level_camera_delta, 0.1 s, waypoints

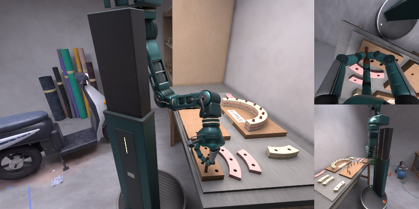R 177 468 448, 0 100 0, 5 0 100, 5, tips 0 -11 151, 9 5 151, -10 6 151. Base. Camera 573, -2 43 90, 100 5 0

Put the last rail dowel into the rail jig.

R501468511500499500509t500520488i475486480m526485480 B500500500
